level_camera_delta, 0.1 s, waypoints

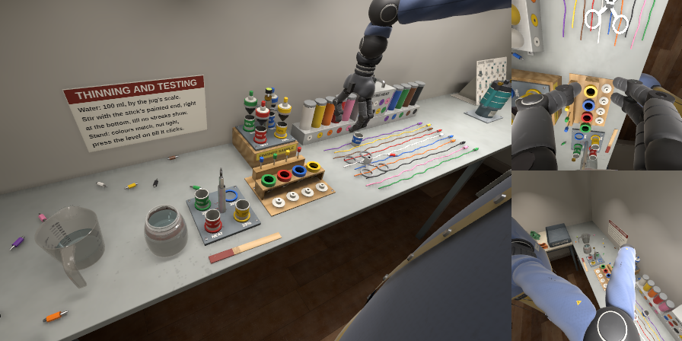R 369 436 845, -1 100 0, 55 1 -84, 53, tips 0 -39 176, 15 37 178, -15 37 178. Base. Camera 695, 4 63 77, 100 -7 0

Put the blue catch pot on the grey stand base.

R531497517501499499499t500500500i500500500m500500500 B500500500
